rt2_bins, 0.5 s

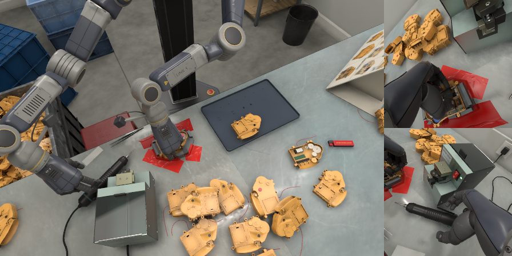R 562 -435 82, -23 20 -95, 85 51 -10, 60, tips 15 10 124, 23 84 125, 6 85 125, -10 40 66, -21 39 60. L 523 -194 24, -18 -2 -98, -95 -25 18, 0, tips 18 -35 106, 19 -54 108, 7 -43 69, -10 -41 61, -22 -40 55. Base. Camera 883 -178 738, -50 11 -86, 28 96 -4

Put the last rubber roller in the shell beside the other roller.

0 128 128 128 128 128 128 94 128 128 128 128 128 128 128 128 128 128 128 128 128 128 128 128 128 127 134 129 127 255 128 128 128 128 128 128 128 128 128 128 128 128 128 128 128 128 128 128
